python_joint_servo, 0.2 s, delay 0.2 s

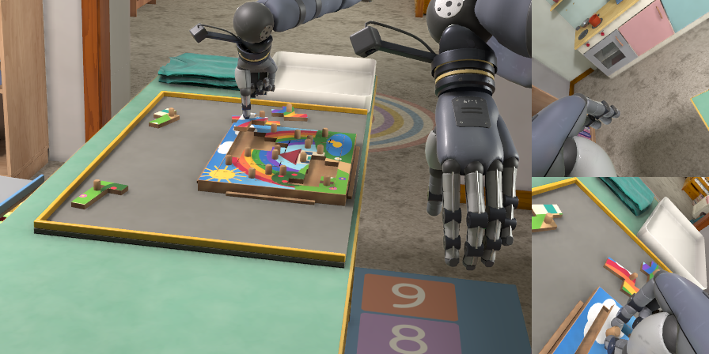R joints 31 64 -51 106 40 -110 136, 406 -457 81, -2 1 -100, -23 -97 0, 2, tips 15 33 124, 16 56 126, 7 44 71, -10 41 63, -22 39 56. L joints 82 86 -90 135 55 -108 127, 359 430 231, 0 0 -100, -17 -99 0, 96, tips 15 12 123, 21 -106 124, 4 -106 125, -13 -107 122, -28 -104 102. Torso joints 721. Base. Camera 707 1185 595, -19 -91 -37, -98 19 5
right.servo_j([0.543, 1.124, -0.887, 1.855, 0.706, -1.912, 2.377])
right.gripper.move(0.002)
right.move_thumb(0.015, 0.033, 0.124)
right.move_index(0.016, 0.056, 0.126)
right.move_middle(0.007, 0.044, 0.071)
right.move_ring(-0.010, 0.041, 0.063)
right.move_little(-0.022, 0.039, 0.056)
left.servo_j([1.435, 1.499, -1.571, 2.364, 0.964, -1.893, 2.210])
left.gripper.move(0.096)
left.move_thumb(0.015, 0.012, 0.123)
left.move_index(0.021, -0.106, 0.124)
left.move_middle(0.004, -0.106, 0.125)
left.move_ring(-0.013, -0.107, 0.122)
left.move_little(-0.028, -0.104, 0.102)
torso.move(0.721)
base.move(0.000, 0.000, 0.000)

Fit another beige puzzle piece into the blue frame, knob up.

right.servo_j([0.539, 1.112, -0.886, 1.826, 0.705, -1.917, 2.396])
right.gripper.move(0.000)
right.move_thumb(0.015, 0.036, 0.123)
right.move_index(0.016, 0.052, 0.125)
right.move_little(-0.021, 0.039, 0.057)
